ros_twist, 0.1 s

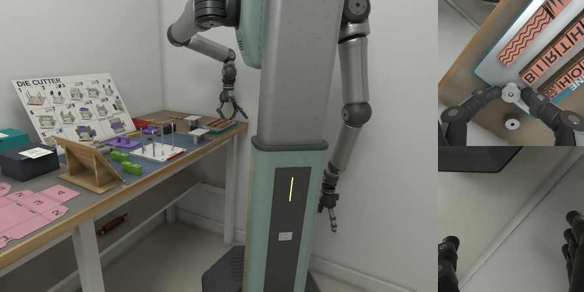R 150 -333 433, 1 -5 -100, 99 11 0, 126, tips 0 -75 145, 23 74 147, 0 74 147, -23 74 147. L 493 109 859, -1 1 -100, -4 100 1, 21, tips 0 21 144, 23 -99 132, 0 -18 146, -23 -100 132. Base. Camera -908 322 1207, 93 -11 -34, -11 -99 2

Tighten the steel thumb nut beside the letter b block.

right_twist: {linear: {x: 0.000, y: 0.000, z: 0.000}, angular: {x: 0.00, y: 0.00, z: 0.00}}
right_gripper: {position: 0.126}
right_thumb: {thumb_x: 0.000, thumb_y: 0.000, thumb_z: 0.000}
right_index: {index_x: 0.000, index_y: 0.000, index_z: 0.000}
right_middle: {middle_x: 0.000, middle_y: 0.000, middle_z: 0.000}
right_ring: {ring_x: 0.000, ring_y: 0.000, ring_z: 0.000}
left_twist: {linear: {x: 0.002, y: -0.001, z: 0.003}, angular: {x: -0.01, y: 0.01, z: 0.11}}
left_gripper: {position: 0.003}
left_thumb: {thumb_x: 0.000, thumb_y: 0.000, thumb_z: 0.000}
left_index: {index_x: 0.000, index_y: 0.018, index_z: 0.017}
left_middle: {middle_x: 0.000, middle_y: 0.000, middle_z: 0.000}
left_ring: {ring_x: 0.000, ring_y: 0.020, ring_z: 0.016}
cmd_vel: {linear: {x: 0.000, y: 0.000}, angular: {z: 0.00}}
